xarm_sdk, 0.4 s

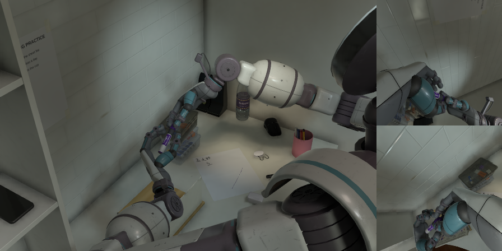R 706 -8 323, -28 86 -42, 76 -6 -65, 6, tips 22 44 153, 34 71 155, 9 71 154. L 693 33 308, 29 -89 35, -95 -32 -4, 40, tips 21 -28 153, 34 -88 154, 9 -88 154. Base. Camera -236 706 1177, 63 -51 -59, -65 -76 -3
right.set_servo_cartesian([706.5, -8.3, 323.5, -122.7, -39.6, 40.4])
right.set_gripper_position(46)
right.move_thumb(21.6, 44.4, 152.9)
right.move_index(34.2, 71.3, 154.7)
right.move_middle(8.8, 71.2, 154.3)
left.set_servo_cartesian([692.6, 32.8, 307.9, -5.8, -69.2, 114.1])
left.set_gripper_position(284)
left.move_thumb(20.8, -27.8, 153.0)
left.move_index(34.0, -87.6, 154.1)
left.move_middle(8.8, -88.5, 154.4)
base.move(0.0, 0.0, 0.0)

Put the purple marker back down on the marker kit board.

right.set_servo_cartesian([709.8, -20.7, 324.8, -130.8, -42.5, 54.5])
right.set_gripper_position(0)
right.move_thumb(22.6, 55.5, 149.6)
right.move_index(32.9, 65.6, 152.6)
right.move_middle(8.5, 65.8, 152.0)
left.set_servo_cartesian([679.7, 71.5, 288.7, -5.8, -69.2, 114.1])
left.set_gripper_position(285)
left.move_thumb(20.8, -28.0, 153.0)
left.move_index(34.0, -87.7, 154.0)
left.move_middle(8.7, -88.1, 154.0)
base.move(-0.1, -0.1, 0.0)
